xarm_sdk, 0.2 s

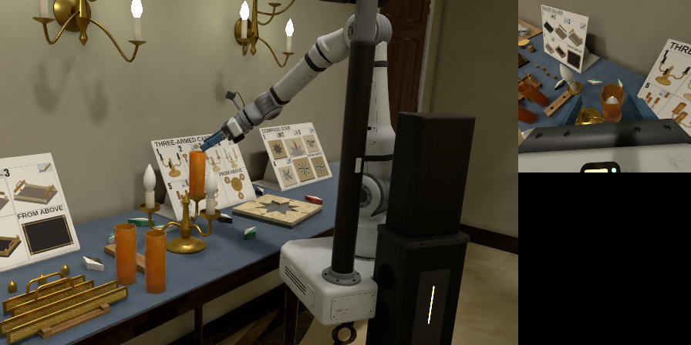R 441 350 1082, 29 77 -56, 94 -34 2, 78. Base. Camera -933 681 1333, 91 -34 -23, -34 -94 4
arm.set_servo_cartesian([440.6, 350.2, 1081.9, 178.3, -55.6, 71.3])
arm.set_gripper_position(606)
base.move(0.0, 0.0, 0.0)

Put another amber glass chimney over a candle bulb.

arm.set_servo_cartesian([414.0, 370.7, 1092.4, 178.3, -55.6, 74.6])
base.move(-0.1, 0.0, 0.0)
